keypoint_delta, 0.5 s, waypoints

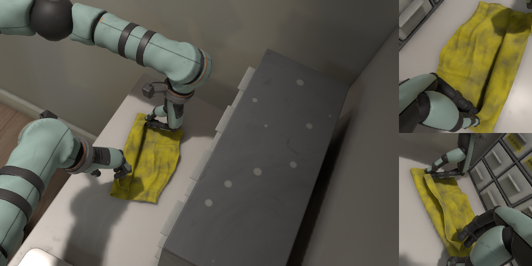R -69 818 358, -4 100 2, 98 3 19, 24, tips 13 21 104, 17 58 105, 3 58 105. L 12 853 505, -63 74 24, -56 -65 52, 0, tips 13 -34 105, 18 -43 106, 5 -41 106. Camera 874, 13 86 49, 99 -14 0

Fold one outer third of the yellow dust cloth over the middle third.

R495500502505501494513498499t500499500i500501500m500501500 L500500500t502480492i498514494m500506497
